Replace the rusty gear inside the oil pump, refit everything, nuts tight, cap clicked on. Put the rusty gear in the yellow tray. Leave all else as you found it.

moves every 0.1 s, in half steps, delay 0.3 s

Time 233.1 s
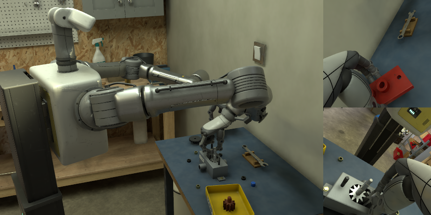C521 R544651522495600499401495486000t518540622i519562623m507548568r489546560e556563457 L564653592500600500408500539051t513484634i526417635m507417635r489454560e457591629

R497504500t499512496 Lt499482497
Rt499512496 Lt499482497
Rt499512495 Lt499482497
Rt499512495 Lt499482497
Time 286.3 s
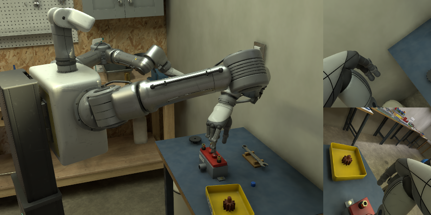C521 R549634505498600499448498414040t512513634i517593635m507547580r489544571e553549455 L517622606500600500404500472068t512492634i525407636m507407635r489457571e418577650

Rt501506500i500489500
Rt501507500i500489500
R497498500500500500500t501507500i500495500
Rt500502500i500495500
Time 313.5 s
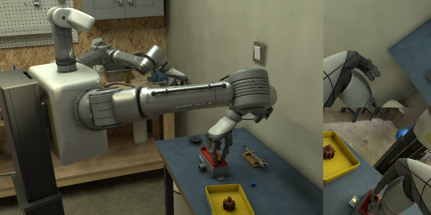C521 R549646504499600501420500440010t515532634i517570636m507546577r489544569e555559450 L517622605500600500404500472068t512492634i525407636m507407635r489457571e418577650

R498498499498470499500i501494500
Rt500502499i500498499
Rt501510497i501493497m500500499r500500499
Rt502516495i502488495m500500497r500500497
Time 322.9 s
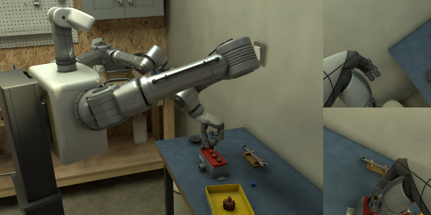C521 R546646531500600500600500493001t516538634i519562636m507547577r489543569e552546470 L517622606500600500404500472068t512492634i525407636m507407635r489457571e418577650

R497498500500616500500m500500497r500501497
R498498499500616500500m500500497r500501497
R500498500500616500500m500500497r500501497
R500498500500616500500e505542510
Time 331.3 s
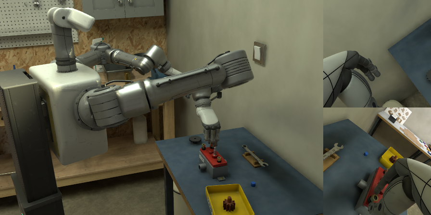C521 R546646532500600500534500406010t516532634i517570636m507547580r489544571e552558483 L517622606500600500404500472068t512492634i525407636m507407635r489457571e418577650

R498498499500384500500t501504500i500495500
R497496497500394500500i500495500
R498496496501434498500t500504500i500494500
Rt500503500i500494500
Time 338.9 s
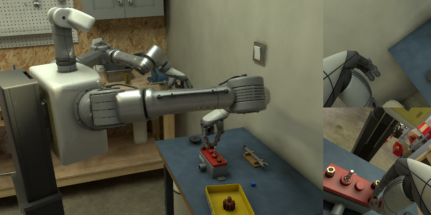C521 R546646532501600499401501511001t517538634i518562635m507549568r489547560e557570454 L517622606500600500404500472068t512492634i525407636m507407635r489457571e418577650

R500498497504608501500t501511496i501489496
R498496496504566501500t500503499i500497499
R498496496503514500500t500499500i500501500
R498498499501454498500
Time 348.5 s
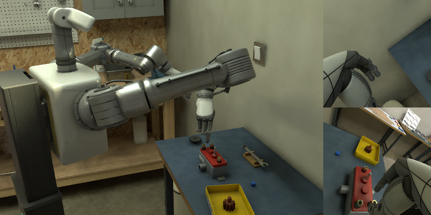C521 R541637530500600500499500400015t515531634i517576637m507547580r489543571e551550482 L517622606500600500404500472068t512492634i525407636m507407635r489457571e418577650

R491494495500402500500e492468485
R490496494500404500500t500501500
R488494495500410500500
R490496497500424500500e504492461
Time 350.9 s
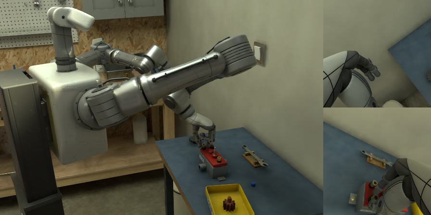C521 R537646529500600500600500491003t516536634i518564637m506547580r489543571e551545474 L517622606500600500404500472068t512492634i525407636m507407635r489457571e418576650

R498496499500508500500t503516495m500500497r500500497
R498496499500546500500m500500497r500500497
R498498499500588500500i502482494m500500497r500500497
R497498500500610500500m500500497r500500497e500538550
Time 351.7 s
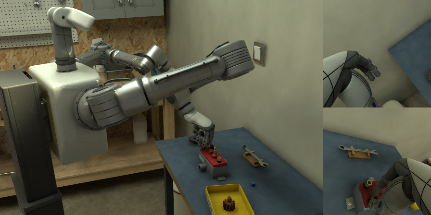C521 R537646529500600500576500435000t516538634i519562636m507547573r489543564e551552483 L517622606500600500404500472068t512492634i525407636m507407635r489457571e418577650

R498498499502614501500t502517494m500501498
R498498499502614501500t502516494m500501498r500501499
R501498498502612501500
R501498498502612501500e514526444
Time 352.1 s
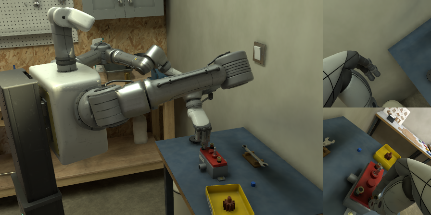C521 R537646529501600500515500401000t517538634i518562636m507548569r489545562e553559483 L517622606500600500404500472068t512492634i525407636m507407635r489457571e418577650

R500498497502614501500r500501499
R500498497503614500500
R501498498503612500500
R500498497503614500500
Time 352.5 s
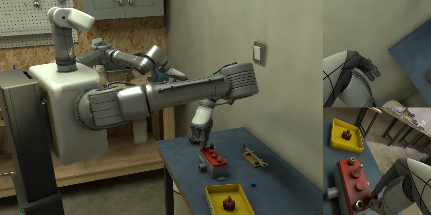C521 R537646529500600499430500428001t517538634i520561636m507549567r489546561e556566471 L517622606500600500404500472068t512492634i525407636m507407635r489457571e418577650

R500498497503614500500e496498397
R501498496503614500500
R500498497503614500500
R500498497503614500500
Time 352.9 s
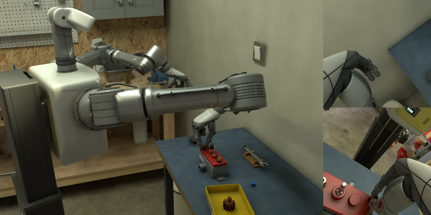C521 R537646529500600499400500502001t516538634i520561636m507549567r489547560e557567451 L517622606500600500404500472068t512492634i525407636m507407635r489457571e418577650

R498496496503606500500t503513496i501486495
R498496496503566500500t501504499i500495499
R498496496504518498500t500499500i499500500
R497498497501458498500i500500499e509518521
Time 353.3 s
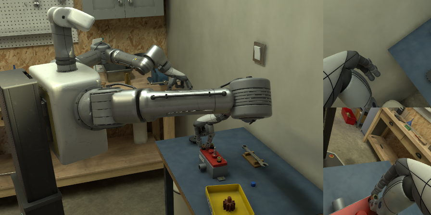C521 R537646529499600499433501574001t517538634i520561636m507549567r489547560e553562433 L517622606500600500404500472068t512492634i525407636m507407635r489457571e418576650

R498500499501410498500t500499500i500500499
R497500500500386500500t500499500
R497498500500382500500t499497500i500501500
R497498500498382499500t499494500i499505499m500499504r500499503e515510615
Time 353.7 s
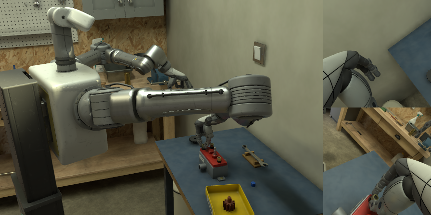C521 R537646529500600500439500579003t516537634i519564637m507549567r489547560e552562433 L517622605500600500404500472068t512492634i525407636m507407635r489457571e418577650

R497498500500382497500i498506499m500499506r500499505
R497498500500382497500i498504499m500500506r500499507
R497498500498382499500t500500501m500500503r500499506
R498498499497382497500i499499500m500500502r500499505
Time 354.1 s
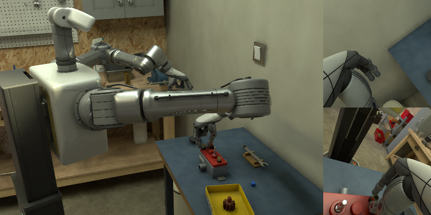C521 R537646529499600501400499499009t516533634i519568636m507548570r489546562e557568456 L517622605500600500404500472068t512492634i525407636m507407635r489457571e418577650

R498498499498382496500t500501500m500500502r500499504e487480586
R498498499498382496500m500500502
R498498499498382496500m500500502r500499501e483466564
R498498499500382497500m500500502
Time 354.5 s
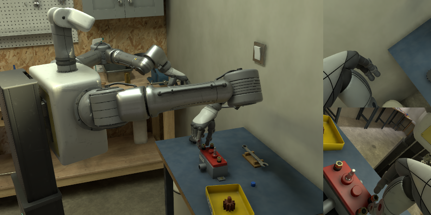C521 R537646529499600501426500432012t515531635i517571635m507547574r489544569e556567470 L517622606500600500404500472068t512492634i525407636m507407635r489457571e418577650

R498498499500382497500m500500502
R500498497500382497500m500500502
R500498497500382497500m500500502e489460507
R498498499500382497500m500500502
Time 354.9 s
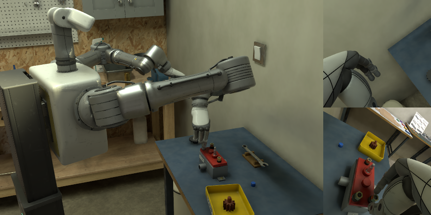C521 R537646529499600501501501400010t516532634i517570635m507547577r489543571e553560482 L517622606500600500404500472068t512492634i525407636m507407635r489457571e418577650

R498498499500384497500t500501500i500499500m500500502
R500496497501384498500t501504500i500495500
R500496497500390500500e499460439
R497498497500430500500t500504500i500495500
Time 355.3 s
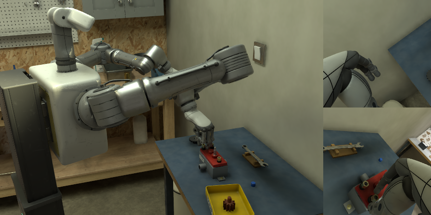C521 R537646529500600500575500434010t516532634i517570635m507547579r489543571e551552482 L517622606500600500404500472068t512492634i525407636m507407635r489457571e418577650

R498498499501472498500t500503500i500495500
Rt500503500i500497500
R498498499t500499500
R498498499502508501500t500507498i501493497m500500499r500500499
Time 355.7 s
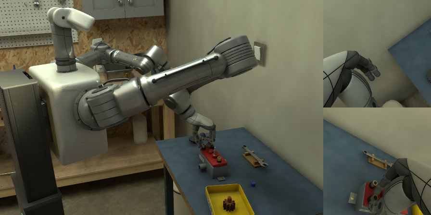C521 R537646529500600499600500500003t516536634i517565636m507547580r489543571e551545472 L517621605500600500404500472068t512492634i525407636m507407635r489457571e418577650

R498498499502548501500t501513496i502487495m500500496r500500497
R498500499500590500500t502517494i503483493r500500497
R497498500500612500500t502517494i503485494m500500497r500500497
R497498500500616500500t502517494m500500497r500500497e501540545
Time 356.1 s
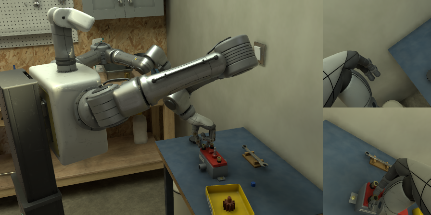C521 R537646529500600500600500500002t516537634i517563636m507547580r489543571e551545472 L517622606500600500404500472068t512492634i525407636m507407635r489457571e418577650

R498498499500616500500t501516494i502484494m500500497r500500497
R498498499500616500500t501515495i502484494m500500497r500500497
R500498500500618500500t502515495m500500497r500501497
R501498498500618500500t502515495m500500497r500501497
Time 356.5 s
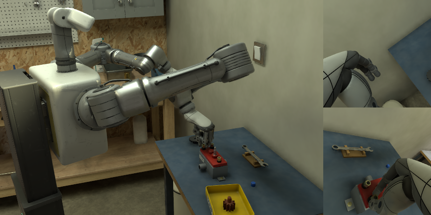C521 R537646529500600501575500434000t517538634i518562635m507547576r489543567e552553482 L517622606500600500404500472068t512492634i525407636m507407635r489457571e418577650

R500498497502616501500t501515495m500500497e512538473
R500498497502616501500t501515495m500500497r500501498
R500498497502616501500t501515495m500501497
R500498497502616501500t502516495r500502499e513524432
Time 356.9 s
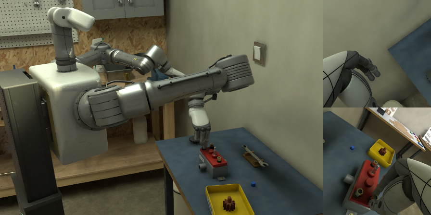C521 R537646529501600500500500400000t517538634i517562635m507548572r489544563e553562482 L517622606500600500404500472068t512492634i525407636m507407635r489457571e418577650

R500498497502616501500t502516495
R500498497503618500500t502516494
R500498497503618500500t502516494
R500498497503618500500t502516494
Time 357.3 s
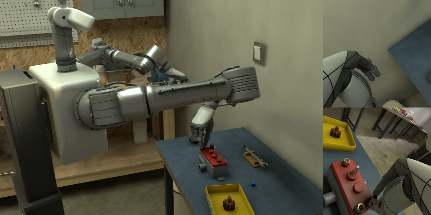C521 R537646529500600499420500440001t517538634i517562635m507549568r489546561e557568467 L517622606500600500404500472068t512492634i525407636m507407635r489457571e418577650

R500498497503616500500t502516494e489490399
R500498497503616500500t502515495
R500496497503618500500t501515495
R498496496503610500500t501512496i502488496
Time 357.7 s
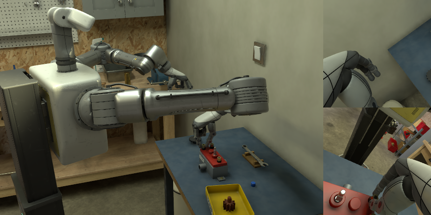C521 R537646529500600499400501509001t517538634i517562635m507549568r489546560e557569451 L517622606500600500404500472068t512492634i525407636m507407635r489457571e418577650

R498496496503570500500t500504499i500496499
R497496497503520500500t500499500i500500499
R498498499503458500500i500500499
R498498499501410498500t500499500i500500499
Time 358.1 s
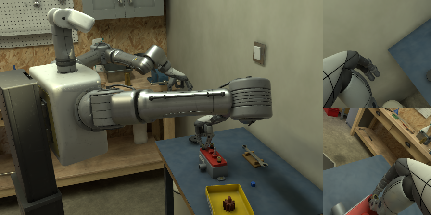C521 R537646529500600499445501583001t517539634i517563636m507549568r489546560e552561432 L517622605500600500404500472068t512492634i525407636m507407635r489457571e418577650

R498500499501388498500t500499500
R497500500500382500500t500497500i500502500e522522607
R497498500498382499500t500496500i500502500
R497496500498382499500i500502500
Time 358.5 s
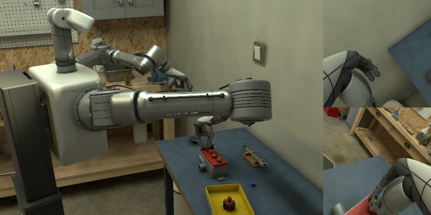C521 R537646529500600500425500566004t516537634i517565635m507549568r489546560e554566435 L517622605500600500404500472068t512492634i525407636m507407635r489457571e418577650

R497498500498382499500i500502500m500499505r500498504
R497498500498382499500t500499500m500499504r500497507
R497498500498384496500m500499508r500497507e491486600
R498498499498382496500m500500505r500499506
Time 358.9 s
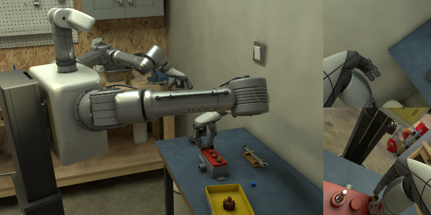C521 R537646529499600501402499478009t516533634i517568635m507549568r489546561e557569461 L517622606500600500404500472068t512492634i525407636m507407635r489457571e418577650

R498498499498382496500t500499500m499501504
R498500499500382497500m499500502e484470562
R500498500500382497500m500500502r500500501
R501498498500382497500i499500500m500500502r500500501
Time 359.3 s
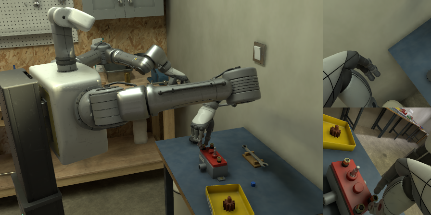C521 R537646529499600501451500413009t516533634i517569635m507547576r489543569e555565477 L517622606500600500404500472068t512492634i525407636m507407635r489457571e418576650

R500496497500382497500m500500502
R500498497500382497500m500500502e489458507
R500498497500384497500
R500496497501384498500i500499500
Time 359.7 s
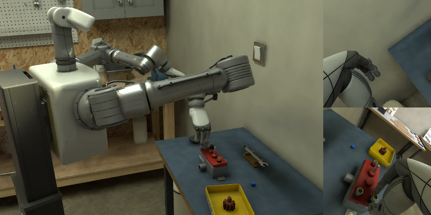C521 R537646529499600501522501402010t516532634i517569635m507547578r489543571e553560482 L517622606500600500404500472068t512492634i525407636m507407635r489457571e418576650

R500496497501384498500t500503500i500496500
R498498499501390498500e499462442
R498498499501430498500t500503501i500495500
Rt500503501i500495500
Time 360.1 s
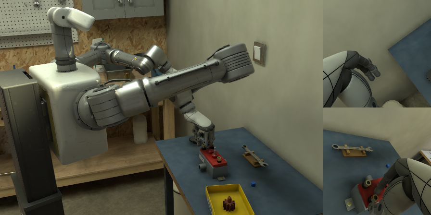C521 R537646529499600500587501451010t516532634i516569635m507547580r489543571e552551480 L517622606500600500404500472068t512492634i525407636m507407635r489457571e418577650

Rt501503500i501495500
R498498499500500500500t501505500i500499500
Rt500503499i500496499
Rt501510497i502490497m500500498r500500498
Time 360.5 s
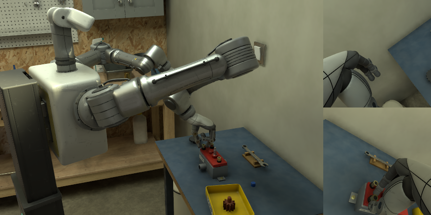C521 R537646529500600500600500501003t516536635i517564636m507547580r489543571e552546472 L517622606500600500404500472068t512492634i525407636m507407635r489457571e418577650

R498498499500508500500t502515495i503484494m500500496r500500497
R498498499502546501500t501517494i503482493r500500497
R498498499502590501500t502517494i503482493m500500497r500500497
R497498500500612500500t502518494m500500497r500500497
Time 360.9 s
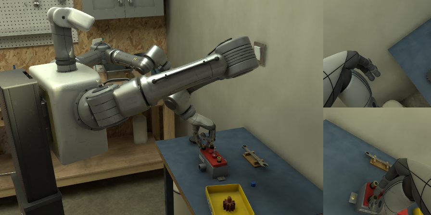C521 R537646529500600500600500501002t516537634i517563636m507547580r489543571e552546471 L517622606500600500404500472068t512492634i525407636m507407635r489457571e418577650

R497498500498616499500t502518494m500500497r500500497e500542550
R498498499498616499500t502517494m500500497r500500497
R500498500500618500500t502517494m500500497r500501497
R500498500500618500500t502517494m500500497r500501497
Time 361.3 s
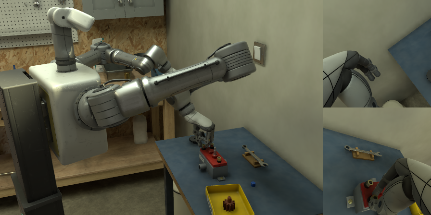C521 R537646529499600501587501451000t516538634i518562636m507547575r489543566e552552479 L517622606500600500404500472068t512492634i525407636m507407635r489457571e418577650

R501498498500616500500t502517494m500500497e509540489
R501498498502616501500t502517494m500500497r500501498
R501498498502618501500
R500498497502618501500
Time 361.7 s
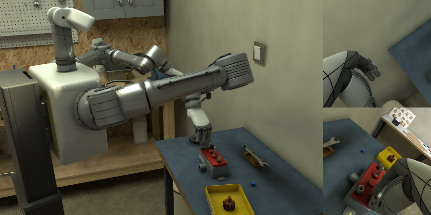C521 R537646529500600500521500402000t517538634i519562636m507548571r489544563e553560483 L517622606500600500404500472068t512492634i525407636m507407635r489457571e418577650

R500498497500618500500t502517494m500501499r499502499e513522429
R500498497501618498500
R500498497503618500500
R501498496503616500500
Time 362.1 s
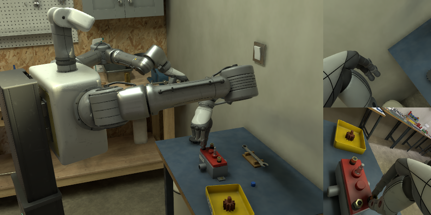C521 R537646529500600500442500418000t517538634i519562636m507548568r489545561e556567475 L517622606500600500404500472068t512492634i525407636m507407635r489457571e418577650

R501498496502618501500
R500498497502618501500e490490392
R498498496503618500500
R498498496503618500500
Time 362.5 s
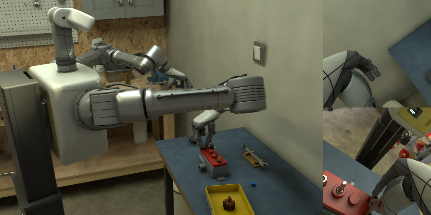C521 R537646529501600499401501488001t517538634i519562636m507549568r488547560e557570457 L517622606500600500404500472068t512492634i525407636m507407635r489457571e418577650

R498496496503610500500t503513496i501487495
R498496496504570501500t501504499i500495499
R497496497503520500500t500499500i501500500
R498498499501458498500i501500500
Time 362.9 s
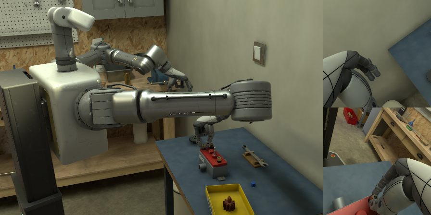C521 R537646529500600499432501573001t517538634i519562636m507549567r488547560e553564433 L517622606500600500404500472068t512492634i525407636m507407635r489457571e418576650

R498500499500412500500t500499500i500500499
R498500499500388500500t500499500i500500499
R498500499500384500500t500497500i500502499e521522599
R497498500500382500500t499495500i499504500m500499504r500498503
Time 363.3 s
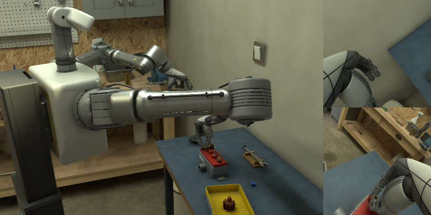C521 R537646529500600500432500573003t516537634i519565636m507549567r488547560e554566435 L517621605500600500404500472068t512492634i525407636m507407635r489457571e418577650

R497496500498382499500i498505500m500499506r500499505
R497498500498382499500i498503500m500500506r501499506
R497498500497384497500i499500500m500500503r501499506
R497498500497382497500m500498505r500499505e491484600
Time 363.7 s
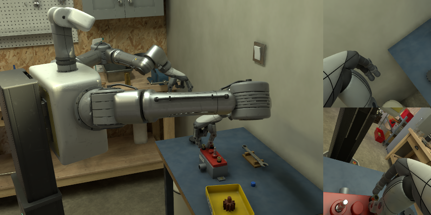C521 R537646529499600501400499499009t516533634i518568636m507548570r488546562e557570455 L517622605500600500404500472068t512492634i525407636m507407635r489457571e418576650

R500498500498382496500m500498505r500498504
R498498499500382497500r500499503
R498498499500382497500m500501502e484468562
R498498499500382497500e480448554
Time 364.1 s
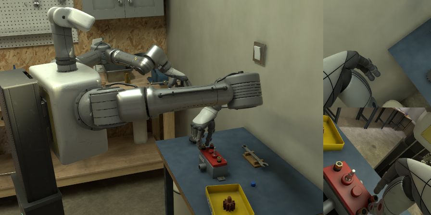C521 R537646529499600501426500432010t515532634i517570636m507547575r489545568e556569470 L517622606500600500404500472068t512492634i525407636m507407635r489457571e418576650

R498496499498382496500m500501501e479436543
R500496497500382497500
R500498497500384497500e489450504
R500498497500384497500
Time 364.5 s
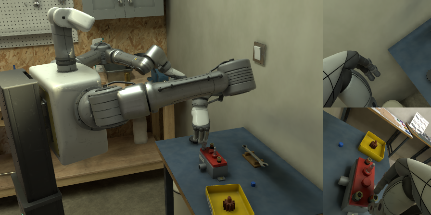C521 R537646529499600501511501401010t515532634i517570636m507546579r489544571e552558483 L517622606500600500404500472068t512492634i525407636m507407635r489457571e418577650

R500496500500384497500t500502500i499497500
R498498499500384500500t501505500i500494500
R500498497500392500500i501494500
R498496496501430498500t501504500i501493500e501476456
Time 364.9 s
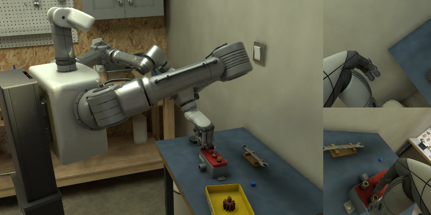C521 R537646529500600500582500442010t515532634i517569636m507547580r489544571e551549481 L517622606500600500404500472068t512492634i525407636m507407635r489457571e418577650

Rt500499500i500498499
Rt501506498i501492497r500500499
Rt501512496i502486495m500500497r500500497
R498498499500508500500t501516494i503482493
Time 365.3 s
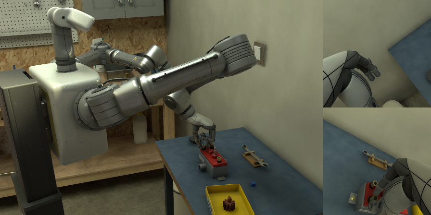C521 R537646529500600499600500499003t516536634i517564636m507547580r489544571e551544473 L517621605500600500404500472068t512492634i525407636m507407635r489457571e418577650

R498498499502546501500t501515495m500500496r500500497
R498498499502588501500t501513496i503486495m500500497r500500497
R497498500500612500500t501511497i502488496m500500497r500500497e499538557
R497498500498618499500t501513496i502486495m500500497r500500497
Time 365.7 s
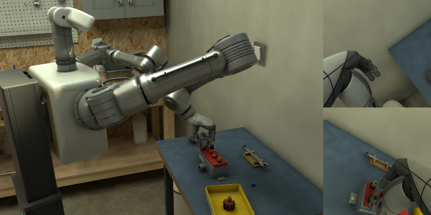C521 R537646529500600500600500496000t516538634i517562635m507547577r489544569e551545475 L517622606500600500404500472068t512492634i525407636m507407635r489457571e418576650

R498498499500618500500t501515495i502484494m500500497r500501497
R498498499500616500500t501515495m500500497r500501497
R498498499499616502500t501515495i503483493m500500497r500501497e509542502
R500498500502618501500t501515495m500500497r500501498
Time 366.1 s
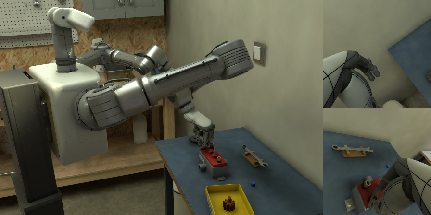C521 R537646529500600500575500434001t516538634i517562635m507547574r489544565e551551483 L517622606500600500404500472068t512492634i525407636m507407635r489457571e418577650

R500498500502618501500t501515495m500501497r500501498
R500498497502616501500t501515495r500502499
R500498497500618500500t501515495
R500498497500618500500t501515495e513520435
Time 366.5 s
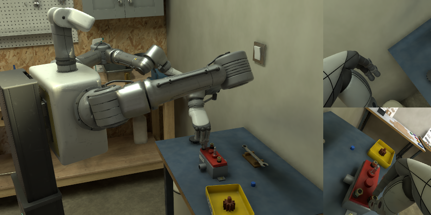C521 R537646529500600500491500400000t517538634i517562635m507547569r489545561e554561481 L517622606500600500404500472068t512492634i525407636m507407635r489457571e418577650

R501498498502618501500t501515495
R500498497503616500500t501515495
R500498497503616500500t501515495
R500498497503618500500t501515495i503484494
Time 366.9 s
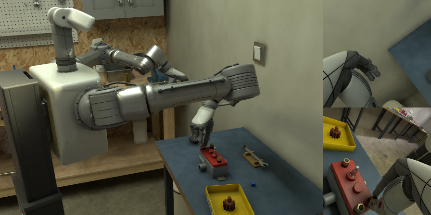C521 R537646529500600499426500433001t516538634i517562635m507548568r489547560e556565472 L517622606500600500404500472068t512492634i525407636m507407635r489457571e418577650

R500498497503618500500t501515495
R501498496503618500500t501515495e483482396
R501498496503618500500t501515495
R498496496503610500500t501511496i502487495
